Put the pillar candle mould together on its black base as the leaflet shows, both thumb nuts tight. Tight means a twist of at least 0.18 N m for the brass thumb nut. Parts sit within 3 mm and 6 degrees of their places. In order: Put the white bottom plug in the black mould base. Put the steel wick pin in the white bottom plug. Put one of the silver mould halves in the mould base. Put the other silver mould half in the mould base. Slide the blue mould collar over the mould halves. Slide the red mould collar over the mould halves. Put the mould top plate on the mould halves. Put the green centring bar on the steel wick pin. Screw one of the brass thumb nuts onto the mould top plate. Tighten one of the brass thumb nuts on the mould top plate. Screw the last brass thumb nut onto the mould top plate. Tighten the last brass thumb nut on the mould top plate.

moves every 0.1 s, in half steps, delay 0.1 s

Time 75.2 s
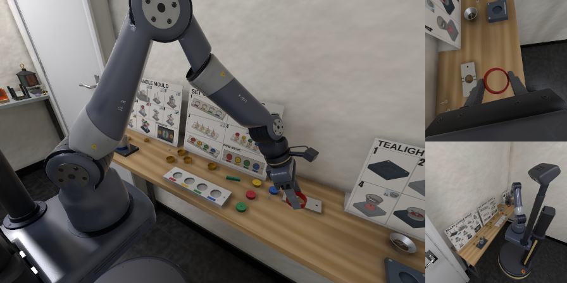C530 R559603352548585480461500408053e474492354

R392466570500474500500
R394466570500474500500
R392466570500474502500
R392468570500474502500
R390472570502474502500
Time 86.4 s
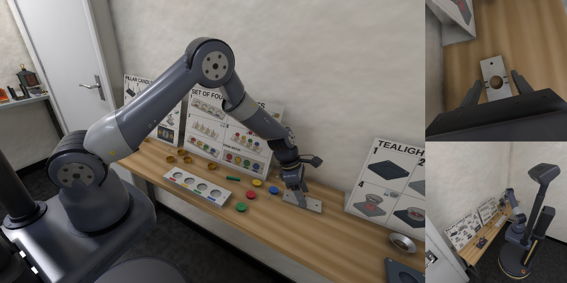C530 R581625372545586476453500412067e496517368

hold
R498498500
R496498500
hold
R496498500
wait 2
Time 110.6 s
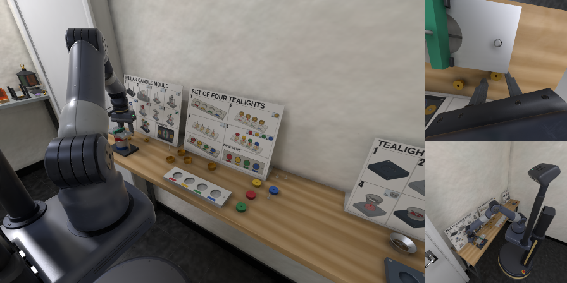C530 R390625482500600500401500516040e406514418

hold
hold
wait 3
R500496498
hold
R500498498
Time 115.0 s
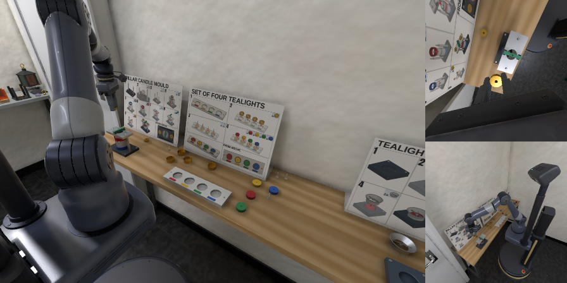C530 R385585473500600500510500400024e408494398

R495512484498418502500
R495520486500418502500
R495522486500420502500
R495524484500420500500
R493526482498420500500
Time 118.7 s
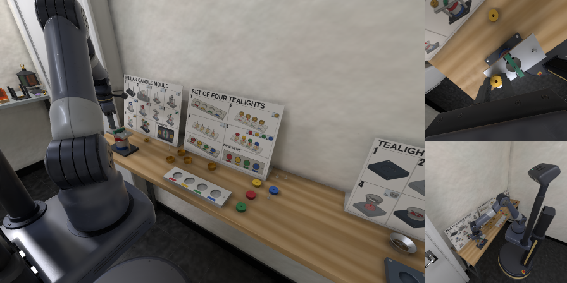C530 R381605466499600501545501411024e405497401

R498498498502622500500
R498498498502620502500
R498498500502624502500
R498498500502624500500
R498498500502624500500
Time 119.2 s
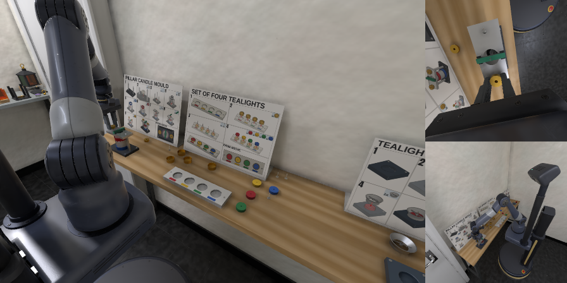C530 R381605466499600501440500420024e405497401

R498498500502622500500
R500498500502620500500
R500498500502620500500
R500498500502622500500
R500498500502622498500
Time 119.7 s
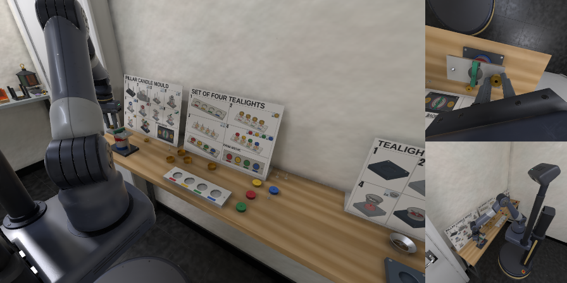C530 R381605466499600500402499520024e405497401

R500498500502622498500
R500498500502622498500
R500498500502622500500
R500498500502622500500
R500498500502622500500
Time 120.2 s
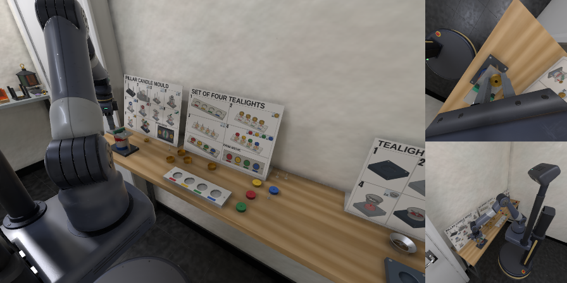C530 R381605466499600501476499597024e405497401

R500498500502620500500
R500498498502612498510
R500498498502570498508
R502498498502518500500
R502498498500454500500
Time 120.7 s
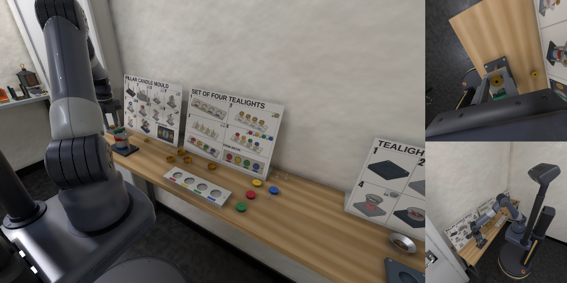C530 R381605466499600501567500574032e404497401

R502498498500406500500
R502498500500384500500
R502498500500380500500
R502500498498380500500
R500500498498382500500
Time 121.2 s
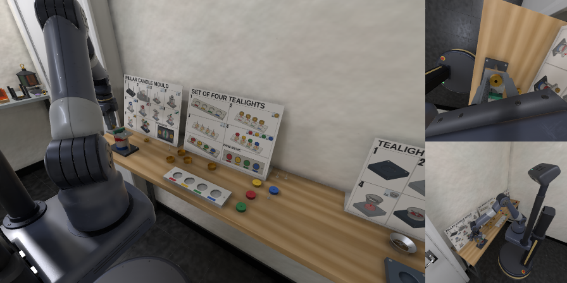C530 R381605466499600502494498600032e404497400

R500498498500382500500
R502498498500380500500
R502498498500380500500
R502498498498380500500
R500498498498380500500
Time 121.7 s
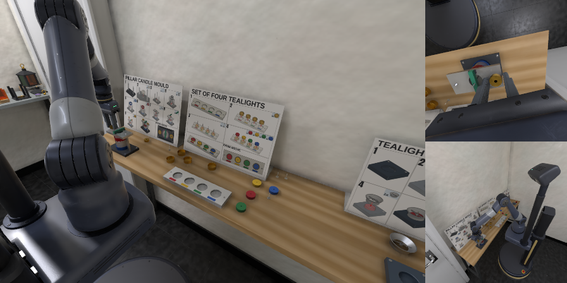C530 R381605466499600502408499538032e404497400

R502500500500378500500
R502500498500380500500
R502498498500380500500
R500498498498380500500
R500498498498380500500
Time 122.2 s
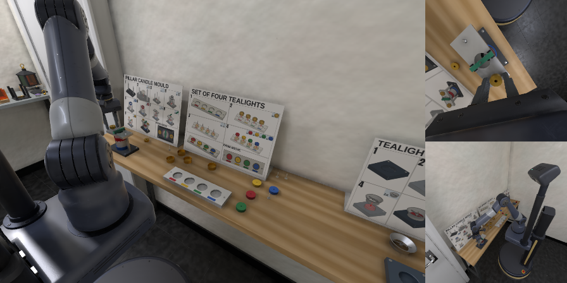C530 R381605466499600502425501433032e404497400

R500498498500380500500
R502498498500378500500
R502498498500380500500
R502500500500380500500
R502498498500378500500
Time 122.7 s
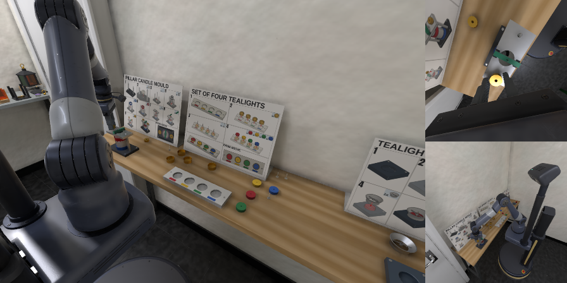C530 R381605466499600501527501404032e404497400

R502498498500380500500
R500498498500380500500
R500500498498386500468
R500500498498428500500
R500498500500484500500
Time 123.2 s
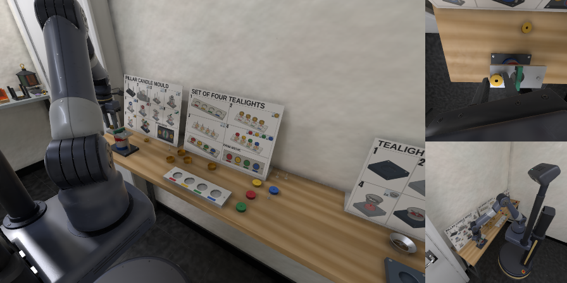C530 R381605466500600501598501482028e404497401

R500498500502546500500
R500498500502596502500
R500498500502618502500
R500498500502622500500
R500500500502622500500
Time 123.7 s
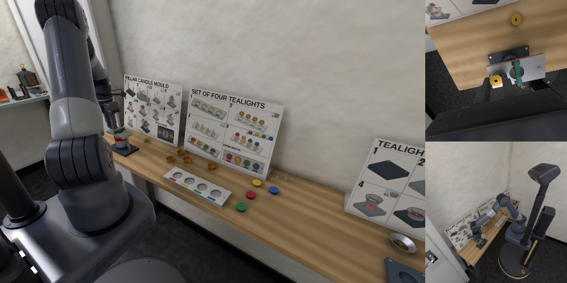C530 R381605466499600501579501439026e405497400

R500500500502622500500
R500500500502618500500
R500500500502618500500
R500500500502622500500
R500500498502620502500
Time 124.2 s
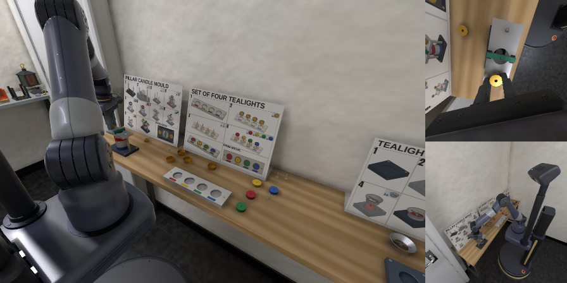C530 R381605466500600501479501402026e404497401

R500500498502622502500
R500500498502622500500
R500500498500622500500
R500500498500620500500
R500500498502620500500
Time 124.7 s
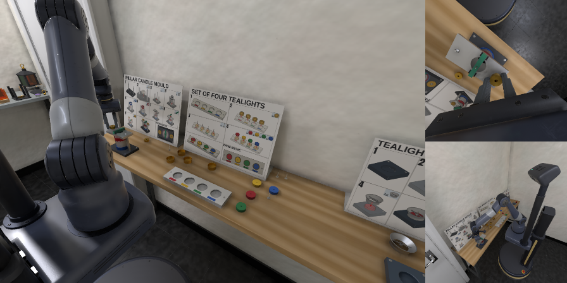C530 R381605466499600501403500476026e405497401

R500500498502620500500
R500500498500620500500
R500500498500620500500
R498500498502622500500
R498500498502618500500
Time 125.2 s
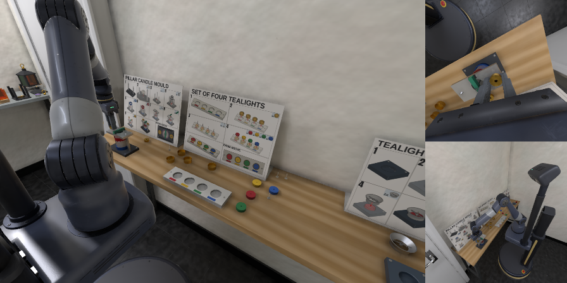C530 R381605466499600501437499578026e405497401

R498500498502620500500
R498500498502620502500
R498500498502620502500
R498500500502610502500
R498500500502572500500
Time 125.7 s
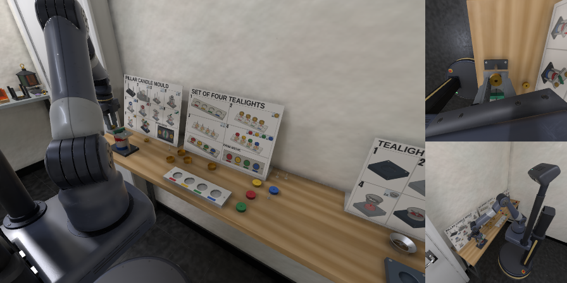C530 R381605466500600501542499591026e404497401

hold
hold
hold
R502498498500500500500
hold
hold
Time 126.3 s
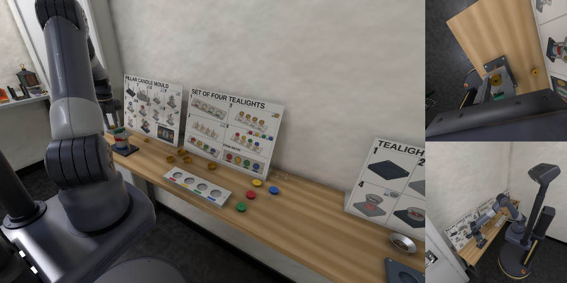C530 R381605466500600501569500573026e404497401

hold
R500498500500500500510
R498500500500492502506
R498500500500450502500
R502498498500404500500
R502498498500384500500
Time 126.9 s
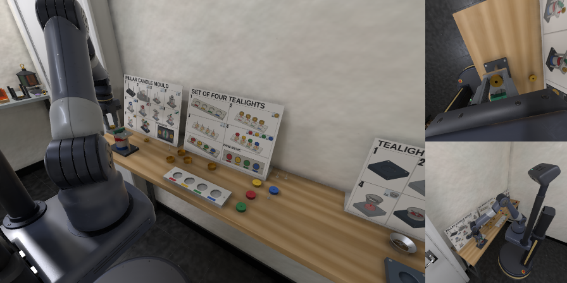C530 R381605466499600501548500588032e404497401

R500498498500382500500
R500500498500380500500
R502498498500380500500
R502498498500380500500
R502498498498380500500
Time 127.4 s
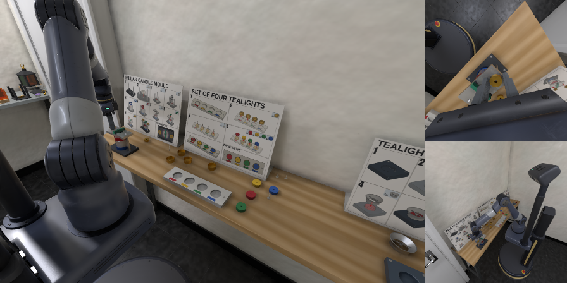C530 R381605466500600502443498582032e404497401

R502500498498380500500
R502500500500382500500
R500498498500378500500
R500498498498378500500
R502498498498382500500
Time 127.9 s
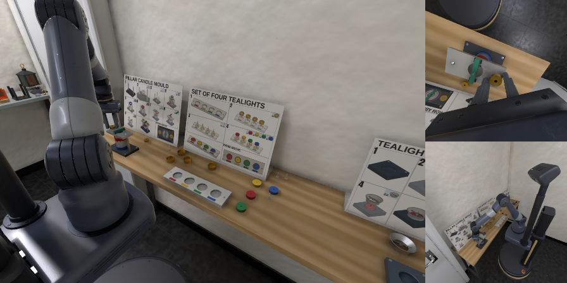C530 R381605466500600501402500483032e404497401

R502498500500382500500
R500498498500380500500
R500500498500382500500
R502500498500380500500
R502498498498380500500
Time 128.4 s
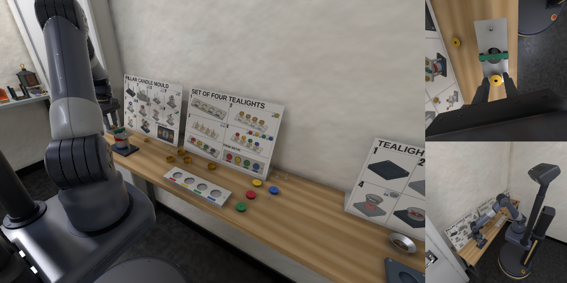C530 R381605466499600502472501404032e404497401

R502498498498382500500
R500498498500380500500
R500498498500378500500
R502498498500382500500
R502500500500380500500
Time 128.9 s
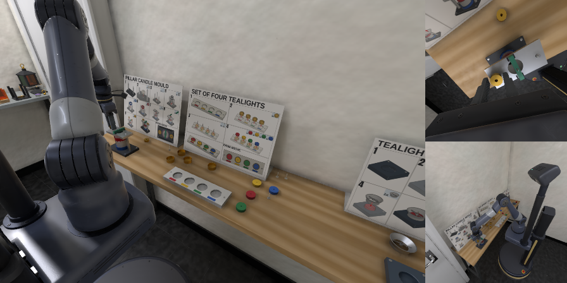C530 R381605466500600501575501433032e404497401

R502498500500388502468
R500498498500430500500
R502498498500484500500
R500500498500546500500
R500500498500594500500
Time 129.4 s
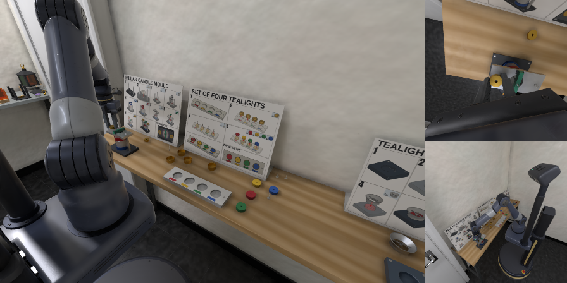C530 R381605466499600501599501486026e405497401

R500500498500616500500
R500500498502622500500
R500500498502622500500
R498500498500620500500
R498500498500620502500
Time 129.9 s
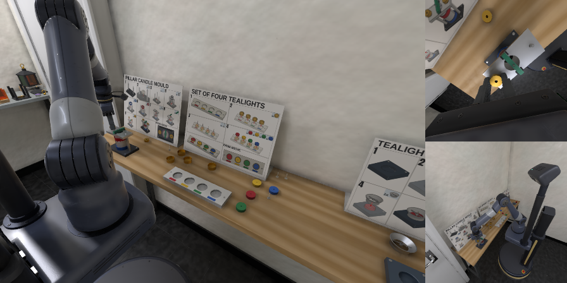C530 R381605466500600501534501406025e404497401

R500500500502622500500
R500500500502622500500
R500500500502618500500
R500500498502620500500
R500500498502620500500
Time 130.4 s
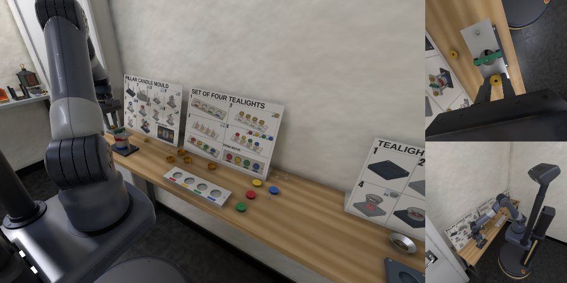C530 R381605466500600501430500428024e404497401

R500500498502620500500
R500500498502620500500
R500500498502620500500
R500500498502620500500
R500500498502618500500
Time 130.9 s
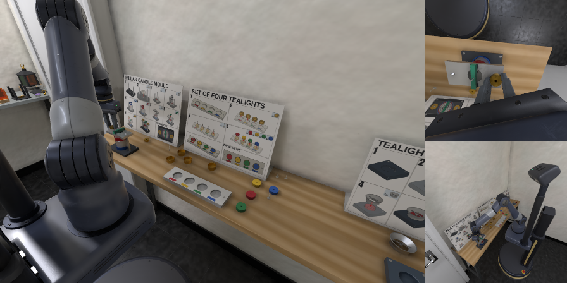C530 R381605466499600501405499532024e405497401

R500500498502620500500
R500500498502620500500
R498500498502622500500
R498500498502622500500
R498500498502618500500
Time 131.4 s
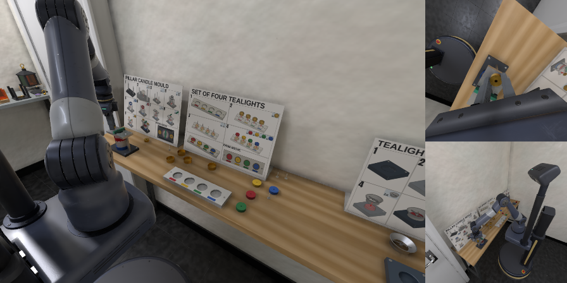C530 R381605466499600501488499599024e405497401

R498500500502620500500
R498500500502612500500
R498500500502572500500
hold
hold
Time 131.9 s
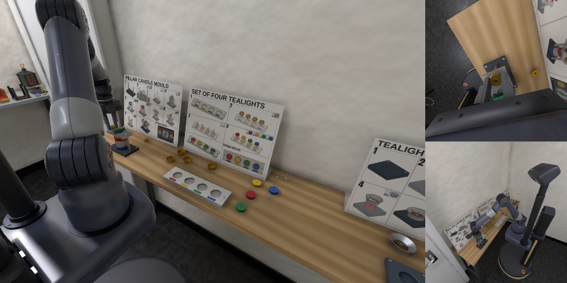C530 R381606466499600501568500573024e404497401

hold
R500498498500500500500
hold
hold
hold
R502498498500500500500
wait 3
R500498498500498500510
R498500500502490500508
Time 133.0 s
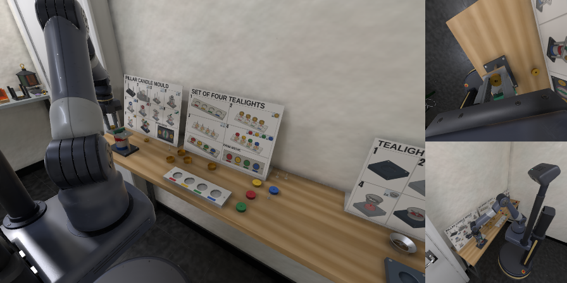C530 R381606466499600501569500572024e405497401

R498500500502450500500
R500498498500406500500
R502498498498384500500
R502498498498380500500
R502500500500378500500
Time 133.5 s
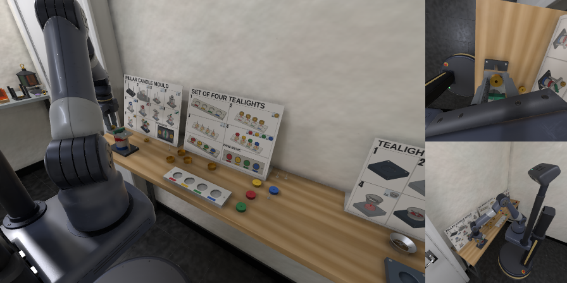C530 R381606466500600501506499600032e404497401

R502498498500380502500
R502498498498378500500
R500498498500380500500
R500500498500378500500
R502498498500378500500
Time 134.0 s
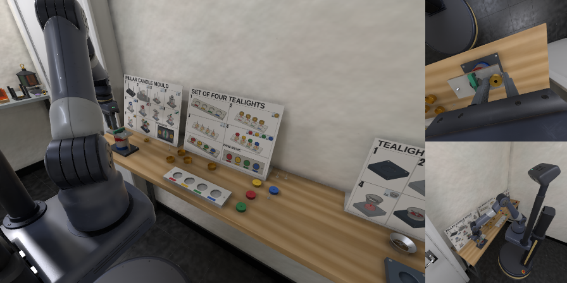C530 R381606466499600502413498549032e404497401

R502500498498378500500
R500500498498382500500
R500498500500380500500
R502498500500378500500
R502498498500380500500
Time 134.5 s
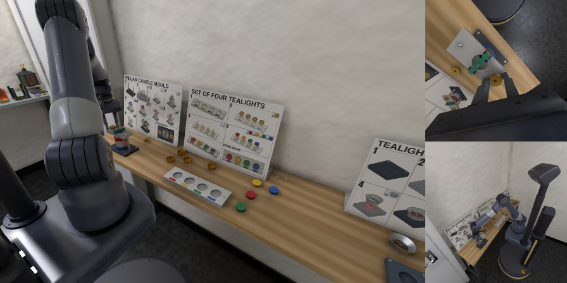C530 R381606466499600501418500443032e404497401

R502498498500378500500
R500498498500378500500
R500500498500380500500
R500500498500380500500
R502498498500380500500
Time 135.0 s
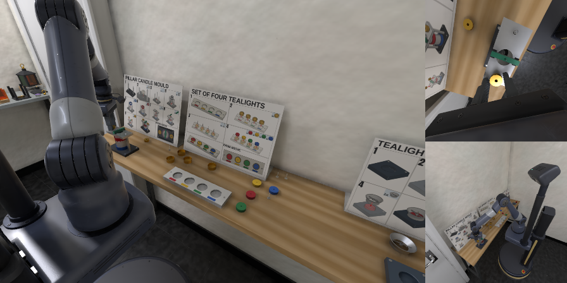C530 R381606466499600502517502401032e404497401

R502498498500380500500
R502498498500380500500
R502498498500382500500
R502498498500388500468
R500500498500428500500
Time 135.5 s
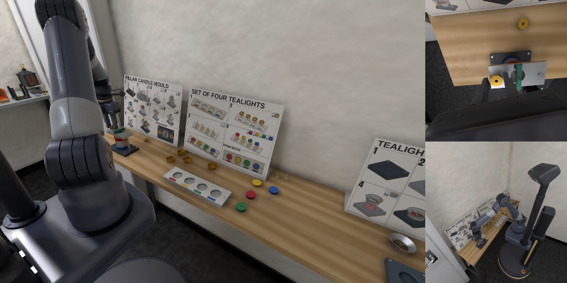C530 R381606466499600502596501472032e405497401

R500500500500482500500
R500500500500546500500
R500500500500596500500
R500500500500618500500
R500500500502624500500
